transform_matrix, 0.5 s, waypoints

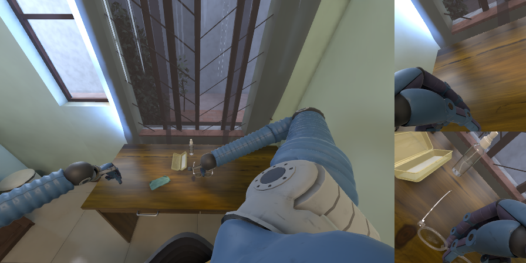R 413 -470 37, -4 3 -100, 73 -69 -5, 0, tips 15 34 144, 24 49 142, 6 49 142, -9 32 64. L 649 -59 141, -13 -22 -97, -93 36 5, 3, tips 17 -29 144, 15 -60 142, 6 -34 81, -9 -32 71. Camera 59 -65 767, 58 -57 -59, -70 -72 0
right matrix: 0.687 0.726 -0.038 0.413 0.727 -0.686 0.035 -0.470 -0.001 -0.052 -0.999 0.037; gripper: 0.000; thumb: 0.015 0.034 0.144; index: 0.024 0.049 0.142; middle: 0.006 0.049 0.142; ring: -0.009 0.032 0.064
left matrix: -0.333 -0.933 -0.135 0.649 -0.908 0.356 -0.221 -0.059 0.254 0.049 -0.966 0.141; gripper: 0.003; thumb: 0.017 -0.029 0.144; index: 0.015 -0.060 0.142; middle: 0.006 -0.034 0.081; ring: -0.009 -0.032 0.071

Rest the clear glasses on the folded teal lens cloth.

right matrix: 0.687 0.726 -0.038 0.413 0.727 -0.686 0.035 -0.469 -0.001 -0.052 -0.999 0.058; gripper: 0.001; thumb: 0.016 0.047 0.143; index: 0.022 0.042 0.139; middle: 0.006 0.042 0.139; ring: -0.009 0.034 0.059
left gripper: 0.005; thumb: 0.016 -0.023 0.142; middle: 0.006 -0.034 0.082; ring: -0.009 -0.032 0.070
